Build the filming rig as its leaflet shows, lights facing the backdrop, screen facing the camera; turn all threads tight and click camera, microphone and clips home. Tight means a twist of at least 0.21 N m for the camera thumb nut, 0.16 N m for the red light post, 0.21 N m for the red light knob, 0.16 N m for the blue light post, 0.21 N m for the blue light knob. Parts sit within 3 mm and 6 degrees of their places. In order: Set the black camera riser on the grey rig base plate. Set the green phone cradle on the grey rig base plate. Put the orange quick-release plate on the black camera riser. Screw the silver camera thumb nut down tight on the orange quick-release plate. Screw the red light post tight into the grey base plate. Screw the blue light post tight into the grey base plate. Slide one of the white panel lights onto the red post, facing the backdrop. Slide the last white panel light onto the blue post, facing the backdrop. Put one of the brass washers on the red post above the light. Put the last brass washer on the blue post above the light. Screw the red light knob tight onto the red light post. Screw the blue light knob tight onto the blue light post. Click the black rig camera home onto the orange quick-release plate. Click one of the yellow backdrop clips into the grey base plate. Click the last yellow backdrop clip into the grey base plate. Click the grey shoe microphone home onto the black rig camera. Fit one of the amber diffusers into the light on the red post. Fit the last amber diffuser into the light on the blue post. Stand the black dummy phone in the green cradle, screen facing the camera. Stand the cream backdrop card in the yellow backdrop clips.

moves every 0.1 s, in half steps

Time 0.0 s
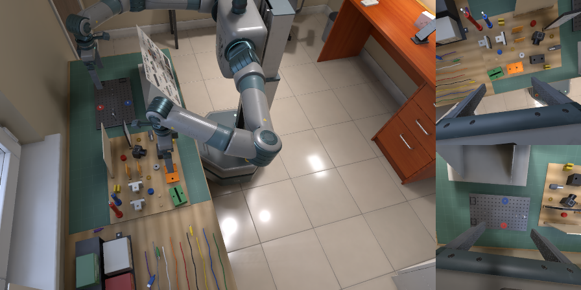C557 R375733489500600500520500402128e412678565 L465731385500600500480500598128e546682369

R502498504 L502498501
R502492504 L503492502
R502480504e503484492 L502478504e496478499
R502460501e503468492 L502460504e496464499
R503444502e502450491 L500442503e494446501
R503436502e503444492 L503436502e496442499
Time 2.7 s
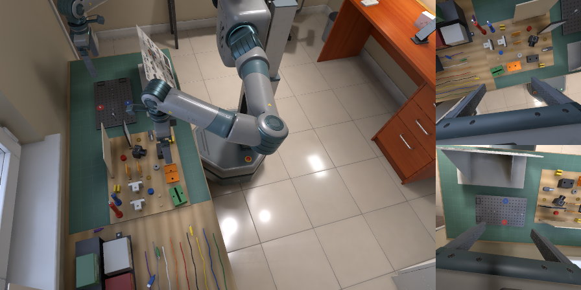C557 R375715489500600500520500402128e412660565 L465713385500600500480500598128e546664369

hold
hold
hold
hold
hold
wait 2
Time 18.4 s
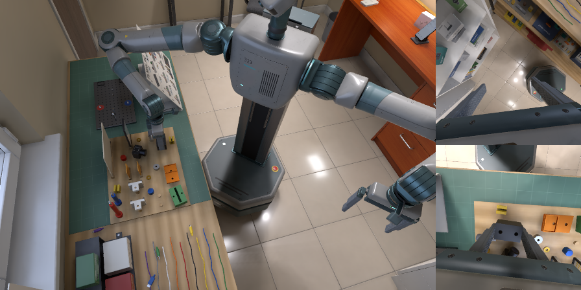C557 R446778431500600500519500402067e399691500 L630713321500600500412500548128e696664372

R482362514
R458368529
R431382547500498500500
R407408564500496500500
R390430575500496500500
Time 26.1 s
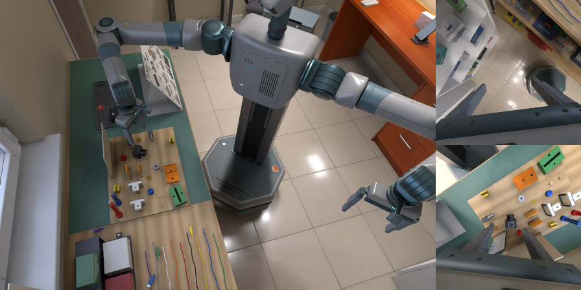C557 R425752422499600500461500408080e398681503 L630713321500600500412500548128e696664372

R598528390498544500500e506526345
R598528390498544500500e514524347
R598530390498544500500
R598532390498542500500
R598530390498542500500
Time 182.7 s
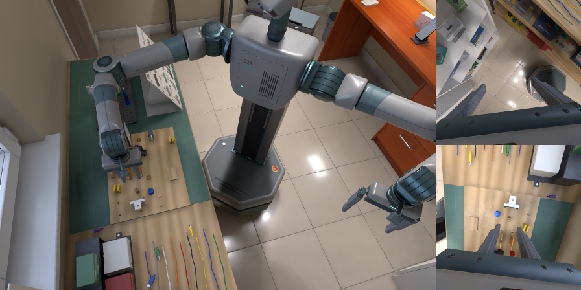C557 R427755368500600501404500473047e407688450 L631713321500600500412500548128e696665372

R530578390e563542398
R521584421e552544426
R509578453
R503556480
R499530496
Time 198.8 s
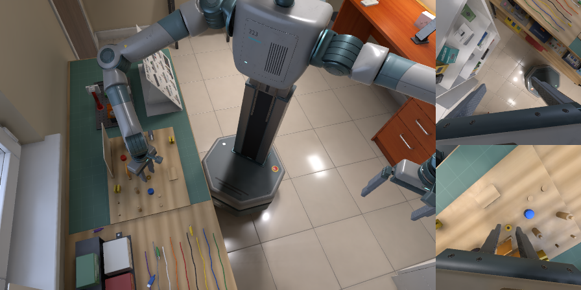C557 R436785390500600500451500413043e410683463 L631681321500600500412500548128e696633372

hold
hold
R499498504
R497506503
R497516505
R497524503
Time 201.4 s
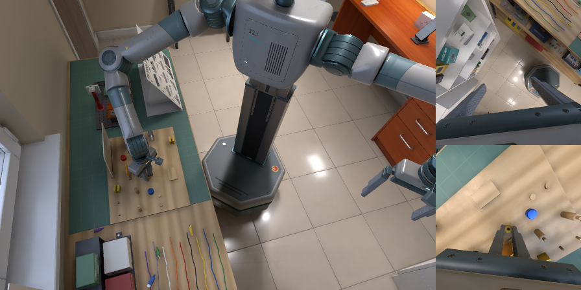C557 R435789390500600500451499413020e410685463 L631681321500600500412500548128e696633372

R500430502
R499404504
R496378509
R487368520
R469372542
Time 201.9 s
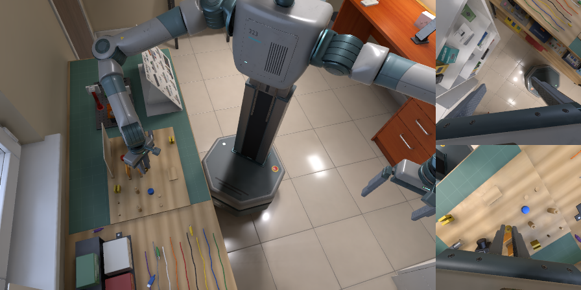C557 R434768391499600499451499413020e406675467 L631681321500600500412500548128e696633372

R449388568502498499500e464428574
R431410591
R420430602500496498500
R414450611
R411464615500496500500
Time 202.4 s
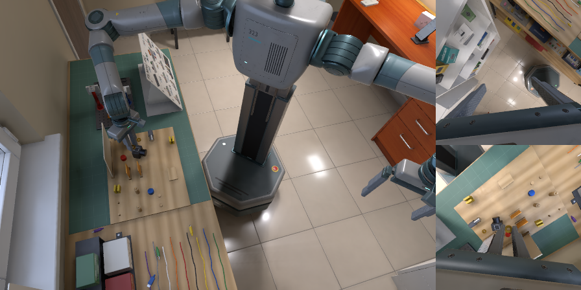C557 R421750409500600499453499412020e399662489 L630681321500600500412500548128e696633372

R409474616
R408482618502496500500
R408488618
R408490618
R408490618502498500500
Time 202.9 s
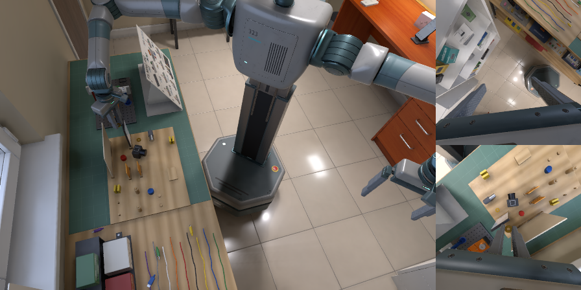C557 R401746434500600500455500411020e401655516 L630681321500600500412500548128e696633372

R408490618500496502500
R408492618
R408492620
R408490618502498500500
R408490618502496500500
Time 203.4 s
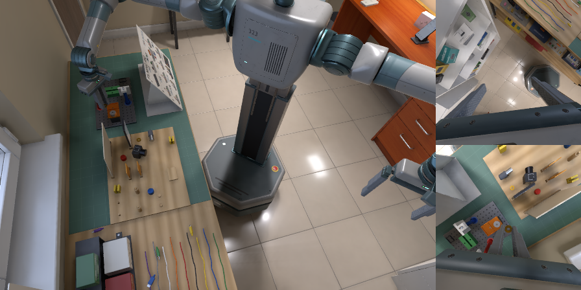C557 R384744457500600499456499410020e407648536 L630681321500600500412500548128e696633372

R408490618
R409492616
R414492611500498502500
R422496603
R440502580500498502500
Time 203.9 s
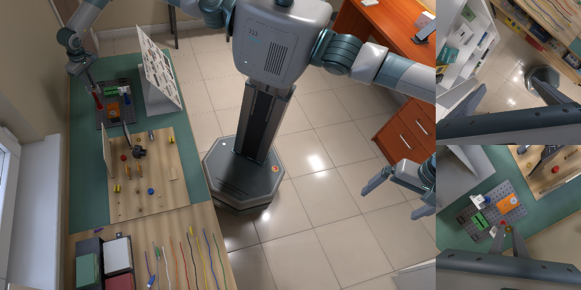C557 R363743483500600500459500409020e411644546 L630681321500600500412500548128e696633372

R458510558
R476510531502498500500
hold
hold
hold
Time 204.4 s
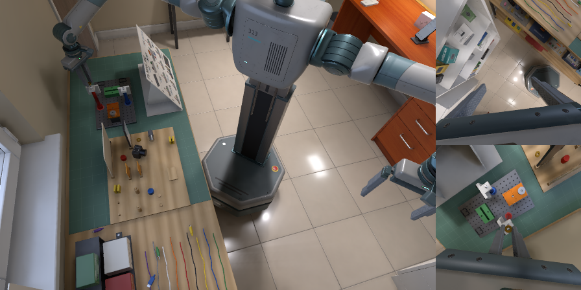C557 R357744491500600500459500409020e412643547 L630681321500600500412500548128e696632372

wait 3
R504498501
hold
hold
R502498500
hold
hold
R502510500498500500500
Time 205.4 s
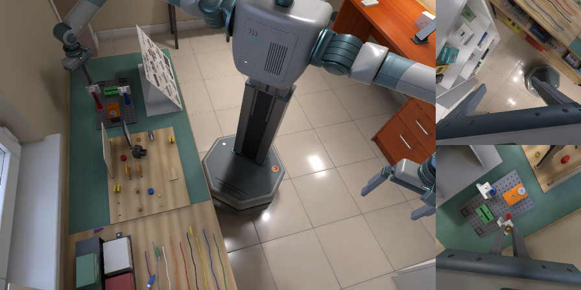C557 R357744491500600500459500409020e412643547 L630681321500600500412500548128e696633372

R502520500
R502524500
R500522500
R500520502
R500520502
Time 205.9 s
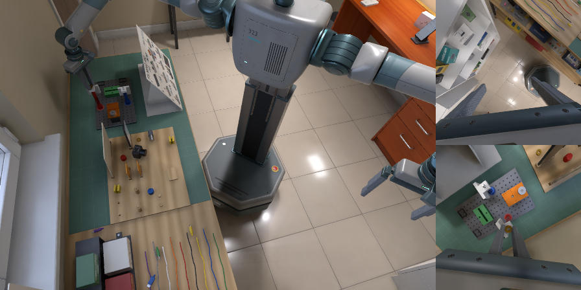C557 R357750491500600500460500409020e411644545 L630681321500600500412500548128e696633372

R501518502
R502518500
hold
hold
hold
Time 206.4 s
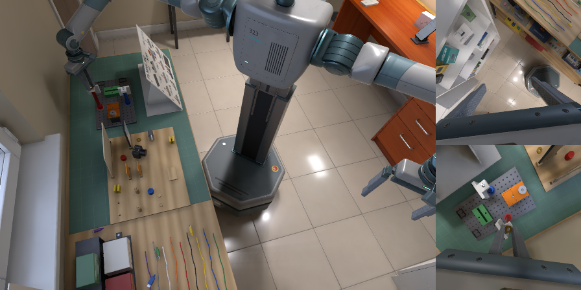C557 R357751491499600500459499409020e411645544 L631681321500600500412500548128e696632372

hold
R502506500500518500500
R502504500500530500500
R500500502500506500500
R500496500500470500500
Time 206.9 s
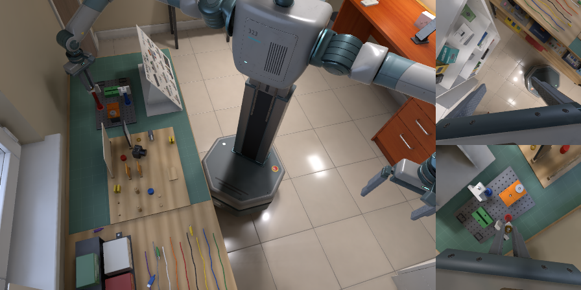C557 R357752491500600500453500412020e410645544 L630681321500600500412500548128e695632372

R500496500500450502500
R500496498500458502500
R500498500500492500500
R502502500500522500500
R501502502500528500500
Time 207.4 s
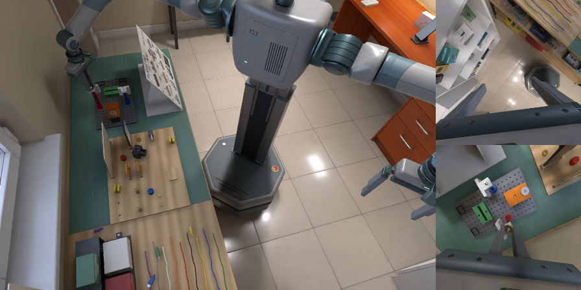C557 R357752491500600500464500407020e410645544 L630681321500600500412500548128e696632372

R502504500
hold
hold
hold
R501502502500500500523
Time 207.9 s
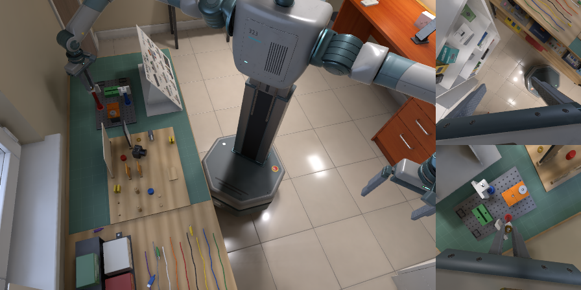C557 R357752491499600500459500409020e410645544 L630681321500600500412500548128e695632372

hold
R501502502
hold
R506488501
R508474502500504500500
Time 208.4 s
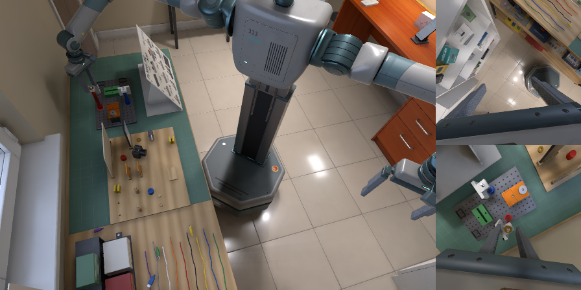C557 R357752491499600500459500409043e410645544 L630681321500600500412500548128e696633372

R528468496498516500500
R558474491498536500500
R588492484499556498500
R608514478499572498500
R618532472497580497500
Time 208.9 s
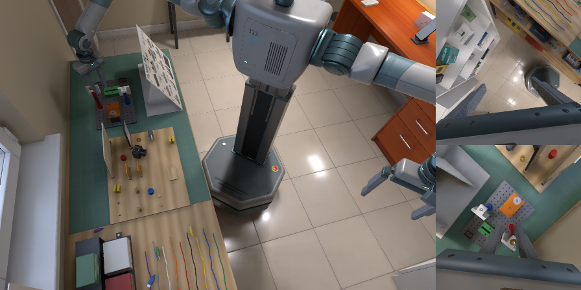C557 R372750487500600499431499428043e413641549 L630681321500600500412500548128e696633372

R619544467497582497500
R613546459497584497500
R607548449497584497500
R601548440497584497500
R594548432495584497500
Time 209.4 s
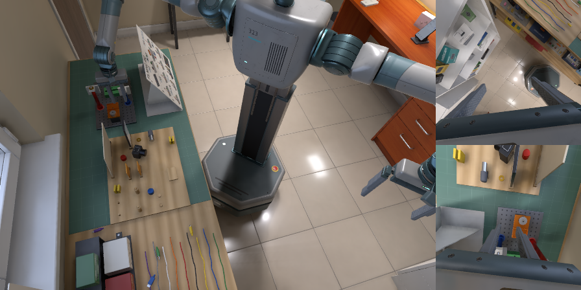C557 R395760476500600497402499481043e412643547 L630681321500600500412500548128e695632372

R588548424494584499500
R580548416496584499500
R574548406496584499500
R567550401496584501500
R561554399496580501500e473570397
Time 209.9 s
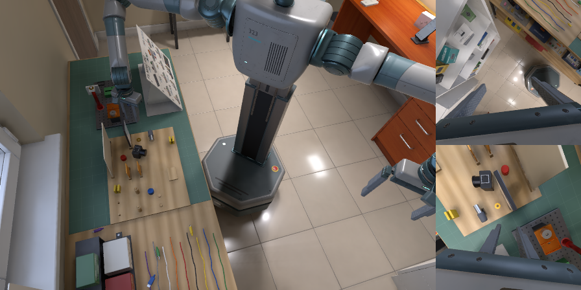C557 R411771457498600495409500541043e406655533 L630681321500600500412500548128e696632372

R554562404496574501500e479574396
R538562419498560501500
R525560446498540501500
R513544472498522501500
R504524491
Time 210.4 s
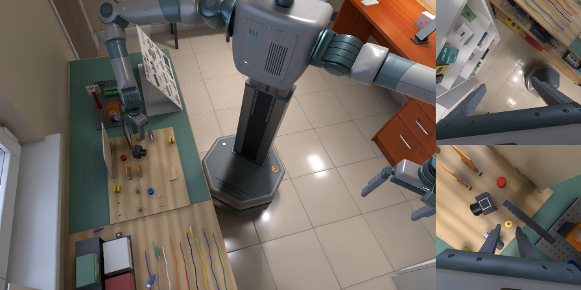C557 R417784443495600495428500570043e403669516 L630681321500600500412500548128e696633372

hold
R500500502500500500500
hold
hold
hold
hold
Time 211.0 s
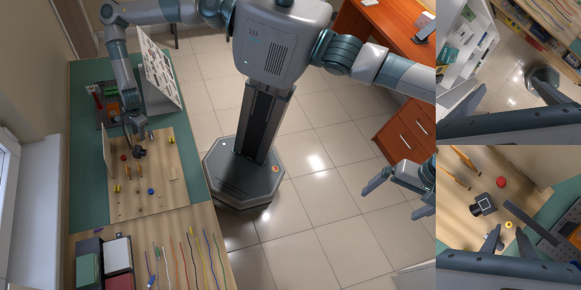C557 R417784443495600495428500570043e403669515 L630681321500600500412500548128e696633372

hold
R500500502
hold
hold
R500498502
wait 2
R500508500500502500500
R500518500
R498526500
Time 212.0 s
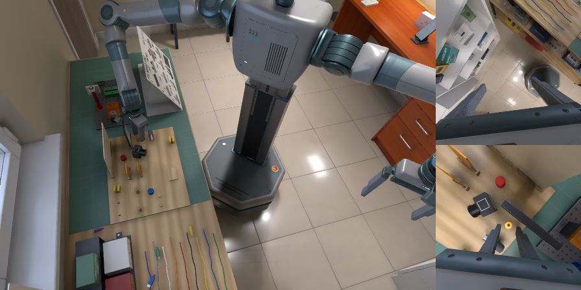C557 R417786443495600495429500570043e403670514 L630681321500600500412500548128e696633372

R498526500500502500500
R500518500
hold
R500502502
hold
hold
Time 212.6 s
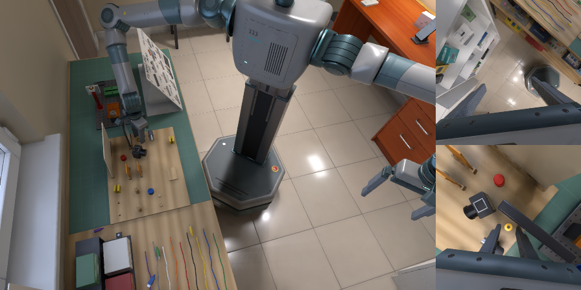C557 R417789443495600495429500571043e403672513 L630681321500600500412500548128e696633372

R502498500500500500460
R502498500500500500460
R502498500500500500466
R500498502
R500490502
R501474504
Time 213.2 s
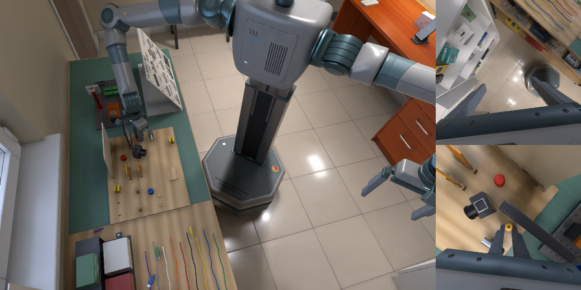C557 R417789443495600495429500571020e403672513 L630681321500600500412500548128e696633372

R496450516
R490428535
R479418561500498500500
R467416589500496500500
R458422609
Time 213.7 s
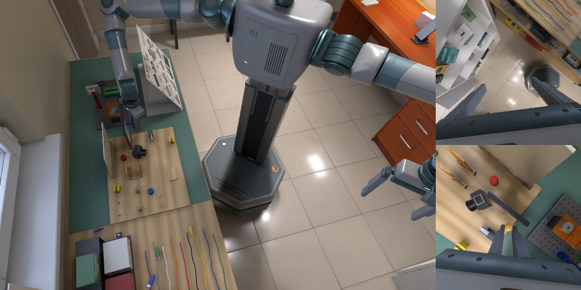C557 R414775451495600495429500570020e404662525 L630681321500600500412500548128e696633372

R453426620500496500500
R451430622500496500500
R448432623500496500500
R449432621500496498500e554418601
R448434623500496500500
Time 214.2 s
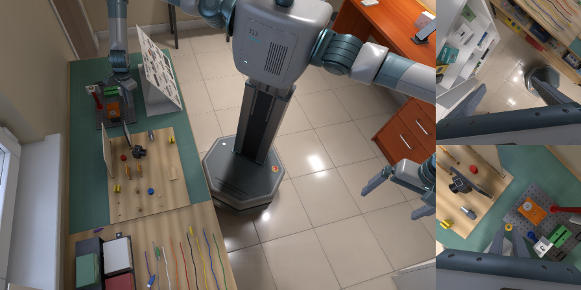C557 R403760477495600495427500568020e413642548 L630681321500600500412500548128e696632372

R451440620500496500500
R452452616500496500500
R460476599
R471504569502498500500
R484520539
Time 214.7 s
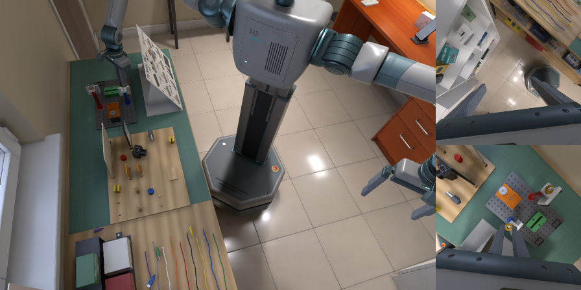C557 R395752499495600494425500566020e424629562 L630681321500600500412500548128e695632372

hold
R496508507
hold
hold
hold
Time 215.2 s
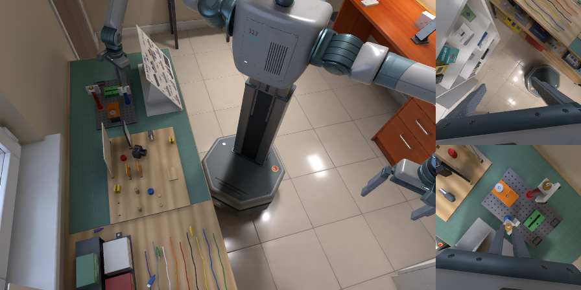C557 R393755502495600495425499566020e423630562 L630681321500600500412500548128e695632372

R504508501
R504518501498498500500
R504524501
R502522500
R502520500
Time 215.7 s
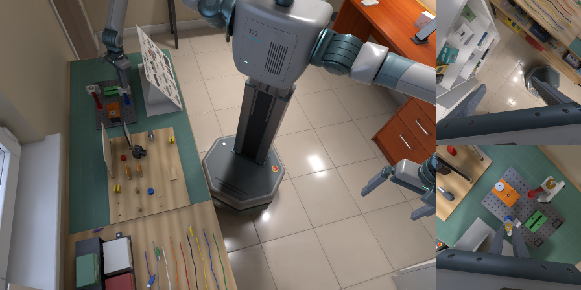C557 R394758502495600494424500565020e422631560 L630681321500600500412500548128e695632372

R500520502
R501520502
R500518502
R500510500
hold
